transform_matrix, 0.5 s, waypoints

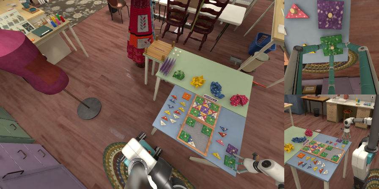R 492 -563 42, 0 0 -100, -40 -92 0, 37, tips 0 -25 199, 22 13 200, -22 12 200. Base. Camera 87 32 1035, 33 32 -89, 68 -73 -1
matrix: 0.919 -0.395 0.004 0.492 -0.395 -0.919 0.001 -0.563 0.003 -0.002 -1.000 0.042; gripper: 0.037; thumb: 0.000 -0.025 0.199; index: 0.022 0.013 0.200; middle: -0.022 0.012 0.200
base: 0.000 0.000 0.000

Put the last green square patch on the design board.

matrix: 0.919 -0.395 0.003 0.492 -0.395 -0.919 0.001 -0.567 0.003 -0.002 -1.000 0.021; gripper: 0.010; thumb: 0.000 -0.012 0.199; index: 0.009 0.005 0.199; middle: -0.010 0.006 0.199
